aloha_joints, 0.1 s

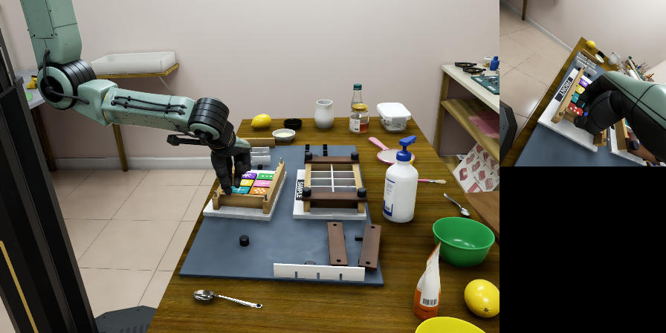R joints 29 -8 93 40 -88 -95, 401 -29 88, 2 4 -100, 45 89 5, 19, tips 19 37 149, 31 75 150, 8 75 150, -14 48 79. Torso joints 822. Base. Camera 306 -961 577, 14 89 -43, 98 -19 -7
[0.512, -0.133, 1.618, 0.691, -1.533, -1.664, 0.16, 0.019, 0.037, 0.149, 0.031, 0.075, 0.150, 0.008, 0.075, 0.150, -0.014, 0.048, 0.079, 0.822, 0.000, 0.000, 0.000]

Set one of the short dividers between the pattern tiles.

[0.467, -0.138, 1.622, 0.693, -1.505, -1.630, 0.15, 0.019, 0.038, 0.149, 0.031, 0.073, 0.150, 0.008, 0.074, 0.150, -0.014, 0.049, 0.079, 0.822, 0.000, 0.000, 0.000]
